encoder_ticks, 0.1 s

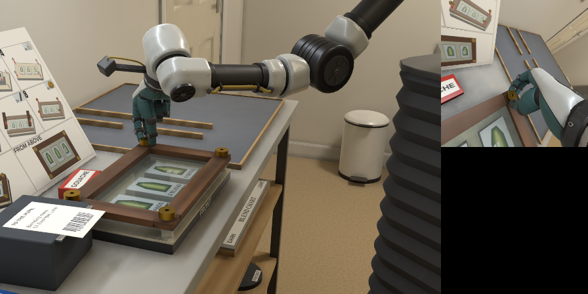R joints 41 8 55 -31 -100 93, 532 -411 67, -1 1 -100, -23 -97 0, 13, tips 8 32 123, 24 61 124, 6 60 123, -10 43 56, -22 42 51. Torso joints 389. Base. Camera 988 506 434, -53 -77 -35, -83 56 3
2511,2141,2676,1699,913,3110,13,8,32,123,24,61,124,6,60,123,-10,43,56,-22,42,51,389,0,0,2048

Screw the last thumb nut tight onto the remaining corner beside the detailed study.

2519,2142,2667,1700,914,3117,0,26,60,111,21,48,119,6,50,119,-10,43,56,-21,42,51,389,0,0,2048
